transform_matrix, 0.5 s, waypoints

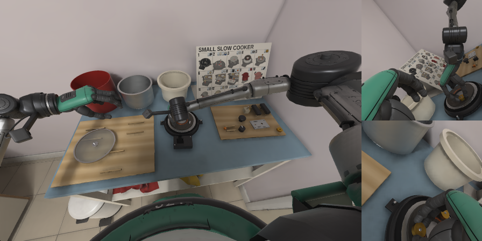R 458 -37 49, 0 -1 -100, 100 -2 0, 16, tips 13 34 124, 23 64 125, 6 66 125, -10 43 56, -22 42 50. L 426 175 197, 20 -55 -81, -27 77 -58, 46, tips 15 -16 125, 24 -77 125, 6 -77 125, -10 -40 66, -21 -39 60. Base. Head -9 48. Camera 103 -12 512, 61 -10 -79, -16 -99 1
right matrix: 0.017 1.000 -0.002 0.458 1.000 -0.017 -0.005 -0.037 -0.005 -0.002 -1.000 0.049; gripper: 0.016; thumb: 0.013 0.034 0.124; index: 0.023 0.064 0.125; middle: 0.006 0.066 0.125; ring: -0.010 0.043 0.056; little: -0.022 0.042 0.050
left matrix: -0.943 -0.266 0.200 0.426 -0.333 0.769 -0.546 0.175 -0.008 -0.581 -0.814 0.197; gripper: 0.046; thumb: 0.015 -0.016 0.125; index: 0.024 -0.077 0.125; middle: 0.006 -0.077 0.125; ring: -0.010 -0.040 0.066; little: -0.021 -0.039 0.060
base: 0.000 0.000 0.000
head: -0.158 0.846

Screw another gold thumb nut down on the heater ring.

right matrix: 0.024 1.000 -0.003 0.457 1.000 -0.024 -0.006 -0.038 -0.006 -0.002 -1.000 0.049; gripper: 0.029; thumb: 0.013 0.026 0.124; index: 0.024 0.072 0.125; middle: 0.006 0.073 0.125; ring: -0.010 0.041 0.057; little: -0.022 0.041 0.051
left matrix: -0.943 -0.266 0.200 0.427 -0.333 0.769 -0.545 0.175 -0.008 -0.581 -0.814 0.197; gripper: 0.047; thumb: 0.015 -0.015 0.125; middle: 0.006 -0.076 0.125
head: -0.150 0.847
